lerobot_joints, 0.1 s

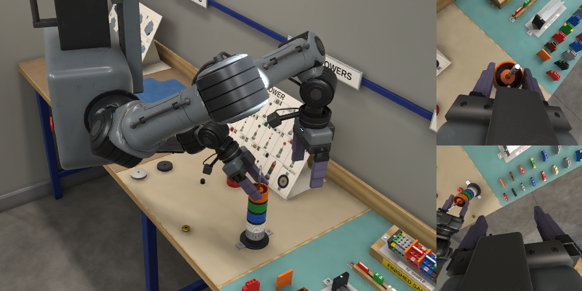R joints -34 137 45 112 -75 34 147, 446 -295 428, 0 0 -100, 0 -100 0, 94. L joints 3 5 -42 120 -2 -76 10, 432 -62 194, 55 -40 -73, -59 -81 0, 54. Torso joints 518. Base. Camera -47 -1212 1160, 24 80 -55, 96 -28 3
{"right_j1.pos": -33.7, "right_j2.pos": 136.5, "right_j3.pos": 44.6, "right_j4.pos": 111.9, "right_j5.pos": -74.6, "right_j6.pos": 34.2, "right_j7.pos": 147.1, "right_grip.pos": 100, "left_j1.pos": 3.2, "left_j2.pos": 5.4, "left_j3.pos": -42.1, "left_j4.pos": 119.7, "left_j5.pos": -1.9, "left_j6.pos": -75.7, "left_j7.pos": 10.1, "left_grip.pos": 58, "t1.pos": 518.4, "forward.pos": 0.0, "left.pos": 0.0, "turn_left.pos": 0.0}

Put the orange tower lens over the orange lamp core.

{"right_j1.pos": -33.7, "right_j2.pos": 136.5, "right_j3.pos": 44.6, "right_j4.pos": 111.9, "right_j5.pos": -74.6, "right_j6.pos": 34.2, "right_j7.pos": 147.1, "right_grip.pos": 100, "left_j1.pos": 3.2, "left_j2.pos": 5.4, "left_j3.pos": -42.1, "left_j4.pos": 119.7, "left_j5.pos": -1.9, "left_j6.pos": -75.7, "left_j7.pos": 10.1, "left_grip.pos": 72, "t1.pos": 518.3, "forward.pos": 0.0, "left.pos": 0.1, "turn_left.pos": 0.0}
